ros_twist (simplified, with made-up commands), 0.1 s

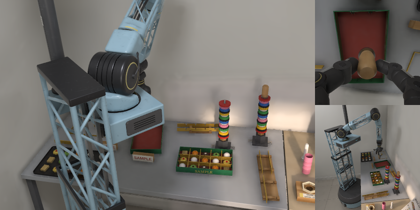R 380 435 956, 0 0 -100, -77 64 0, 25, tips 0 -26 175, 30 97 176, 0 22 177, -30 94 176. Base. Camera -409 -1048 2009, 44 74 -51, 84 -54 -6

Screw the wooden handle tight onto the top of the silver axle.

twist: {linear: {x: 0.154, y: -0.138, z: 0.114}, angular: {x: -0.04, y: 0.00, z: 0.54}}
gripper: {position: 0.010}
thumb: {thumb_x: 0.000, thumb_y: 0.000, thumb_z: 0.000}
index: {index_x: 0.000, index_y: 0.000, index_z: 0.000}
middle: {middle_x: 0.000, middle_y: 0.000, middle_z: 0.000}
ring: {ring_x: 0.000, ring_y: 0.000, ring_z: 0.000}
cmd_vel: {linear: {x: 0.000, y: 0.000}, angular: {z: 0.00}}
